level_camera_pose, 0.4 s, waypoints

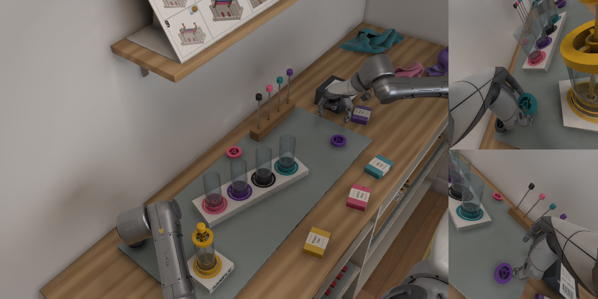R 307 949 1124, 0 100 0, -87 0 49, 45, tips 12 9 134, 16 93 136, 7 47 80, -11 43 71. L -217 1009 704, 1 100 0, -17 0 -99, 32, tips 13 -16 134, 16 -79 135, 7 -49 68, -11 -47 60. Base. Camera 1084, -4 69 72, 100 6 0
R577737531500600500413500549045t500500500i500500500m500500500r500500500 L446752426501600500483500401032t500500500i500500500m500500500r500500500 B500500500

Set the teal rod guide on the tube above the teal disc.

Rr500500499 L450736430501600500483500401017t500484497i502516497m500501501
